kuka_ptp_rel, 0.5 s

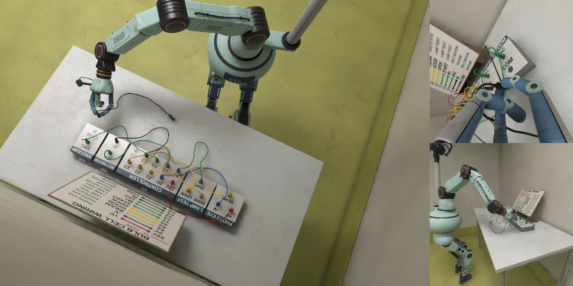R joints 72 55 81 88 57 53, 361 -587 117, 84 -8 -54, -53 8 -84, 17, tips 0 27 99, 10 2 142, -11 3 143. Torso joints 269. Base. Camera 889 -210 1531, -31 8 -95, -9 99 11

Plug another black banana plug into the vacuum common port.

PTP_REL {A1 -4.22, A2 5.12, A3 -10.52, A4 -2.50, A5 -3.47, A6 7.39}
GRIP(2.2)
